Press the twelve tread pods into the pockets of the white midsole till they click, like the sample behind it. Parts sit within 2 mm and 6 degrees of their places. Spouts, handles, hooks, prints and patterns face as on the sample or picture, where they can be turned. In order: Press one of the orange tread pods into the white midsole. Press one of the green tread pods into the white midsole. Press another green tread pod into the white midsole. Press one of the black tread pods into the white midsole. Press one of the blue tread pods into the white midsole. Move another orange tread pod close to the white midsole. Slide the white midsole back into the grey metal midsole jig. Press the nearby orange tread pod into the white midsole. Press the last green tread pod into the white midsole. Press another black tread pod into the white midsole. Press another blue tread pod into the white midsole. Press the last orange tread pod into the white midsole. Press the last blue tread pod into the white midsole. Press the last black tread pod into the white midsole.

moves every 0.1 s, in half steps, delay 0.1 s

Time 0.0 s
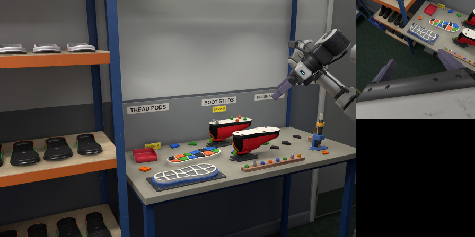C514 R582553525439570536541490591110e627529592

hold
B501502498
B504507493
B509514487
B514521480
B519527474
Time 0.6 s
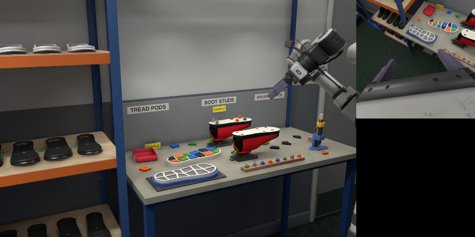C514 R579553529439570538543490589110e626529593

B522533468
B525537464
B527539461
B528540460
B528540460
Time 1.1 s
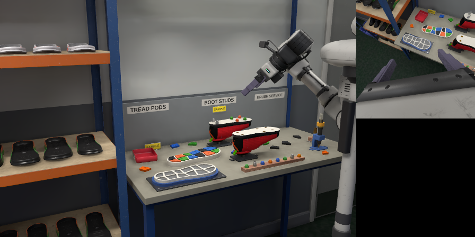C514 R563553548445570545554490583110e618529606

B527539461
B525537463
B523534467
B520529472
B516523477
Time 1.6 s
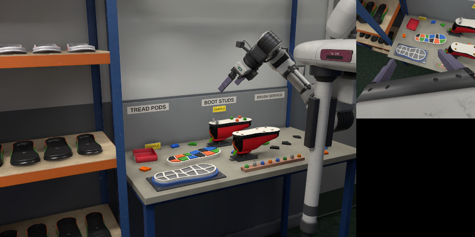C514 R548553571451570552565490576110e611529621

B511517483
B506510490
hold
hold
hold
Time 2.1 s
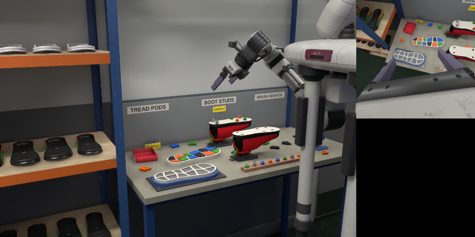C514 R544553579453570554568490573110e608529627

hold
hold
R491506504
R482514508
R463526516498498499500
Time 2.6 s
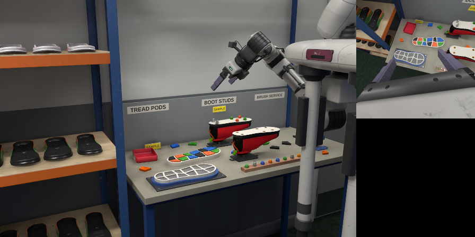C514 R544554579453570554568490573110e608530627

R447538523496494500500
R433550531489484498500
R427560534482474499460
R426562535479462504460e507600564
R427562534479454508460
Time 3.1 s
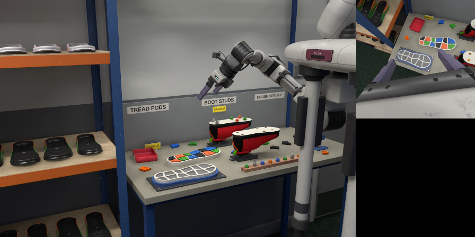C514 R528566585448575540557496582110e607539633

R428566532488452512460
R427570534498452515462
R425574533513454514500
R424576534522458513500
R424578532532462509500
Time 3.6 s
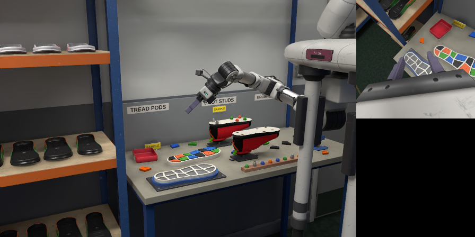C514 R509584594430570513520501598056e611566646

R425580533536466505500
R428582532536466498500
R429582530531466490500
R432578530522464483500
R437574528511462474500
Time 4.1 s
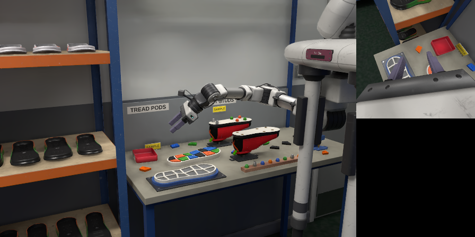C514 R490605602428569509488474596056e608575646

R443570527500460472500
R446566524491458476500
R450564522485458482500
R453560521480458486500
R454562519480462491500
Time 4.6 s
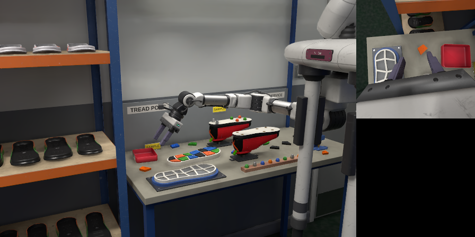C514 R476622609445581481450485585056e596583640

R454562519482468494500
R457562519486476496500
R460558516489484498500
R470552512493490500500
R476544509
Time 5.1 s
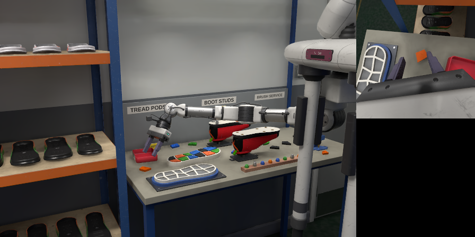C514 R465638613456579458431500572056e581594627

R485528505
R492516502
hold
R499502502
hold
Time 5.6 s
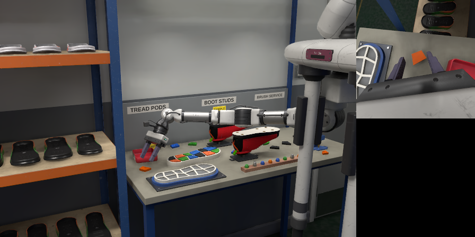C514 R462644614456579457430500571056e576596621

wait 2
R496506500500492500500
R492512498500484500500
R491520495501480498500
R494518494501484498500e437474401
Re457478424
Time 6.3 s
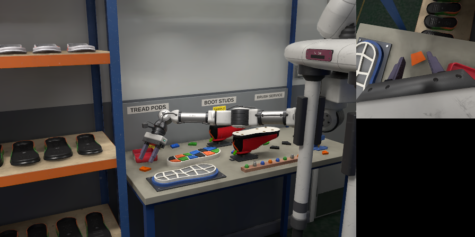C514 R461646614460579453424500565056e569594612

hold
R501500503500500500500
hold
R500502500500500500474
R498504503499504502500e516516532
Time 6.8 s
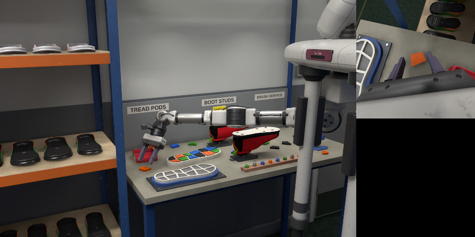C514 R460647613462579452421500562056e564592602

R500506507495508504500e544532572
R502506508492512507500
R503512506490516508500
R497516505489518510500
R498522503490514508500
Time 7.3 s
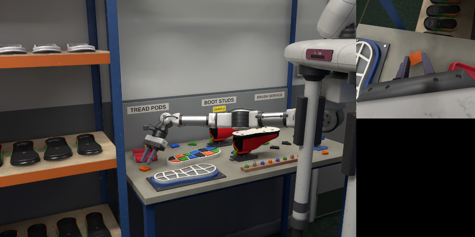C514 R461648614455575452427500568030e573599616

R497522498494508506500
R497516498
R497512498500502500503
hold
R498512499
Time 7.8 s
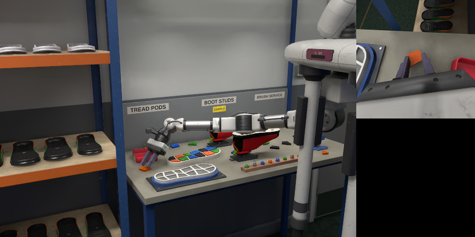C514 R460652614448571452432500573030e577604620

R498512499500500500500
hold
hold
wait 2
R501504498501500498525
R502496501
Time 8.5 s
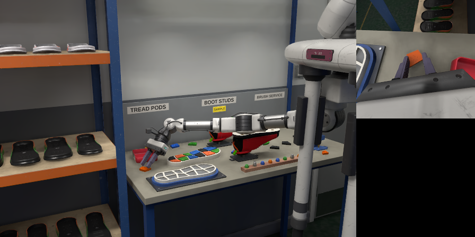C514 R460652615448570452432500574033e577604620

R503490502
R505484503
R505486503
hold
R500498500
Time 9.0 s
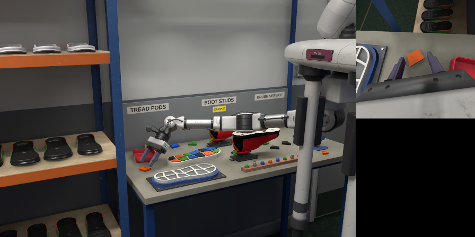C514 R461650615448571452432500574058e579603622

hold
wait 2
R498504499
R496510495
R495516493
R495516493
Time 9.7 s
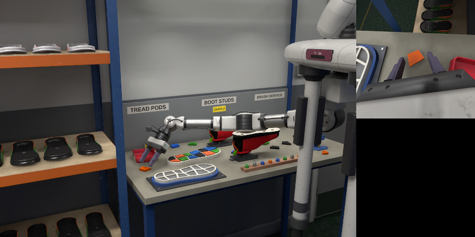C514 R460650615448571452432500574058e578603621

R496514495
R497508498
hold
hold
R500500500502500501475
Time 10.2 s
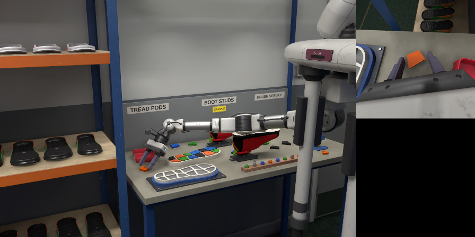C514 R459653614448571452432500574058e577604620

hold
R500502500
hold
hold
hold
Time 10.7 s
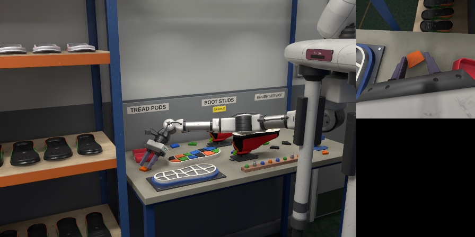C514 R459653614448571453432499574044e577604620

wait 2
R502490501
R503478502498500499500
R511464502499506495500
R517460498502514489500
R523464493504524481500
